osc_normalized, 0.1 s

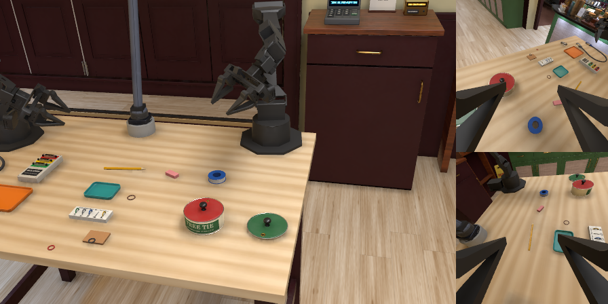R 315 -112 206, -19 78 -60, 98 15 -11, 66. L 355 355 256, 49 -66 -57, -73 -67 14, 66. Camera 1430 516 731, -86 -12 -49, -11 99 -5

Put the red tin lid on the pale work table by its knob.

[0.000, 0.000, 0.000, 0.000, 0.000, 0.000, -1.00, 0.117, -0.004, -0.096, 0.030, 0.008, 0.027, -1.00]
